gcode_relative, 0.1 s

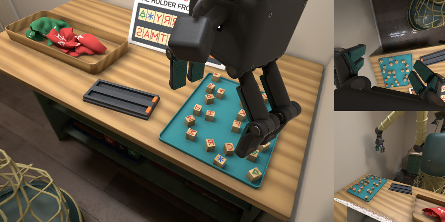R 556 -462 316, 0 0 -100, 0 100 0, 112. Base. Camera 395 -594 523, 38 57 -73, 84 -54 1

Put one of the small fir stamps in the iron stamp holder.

G91 G1 X24.6 Y10.9 Z3.5
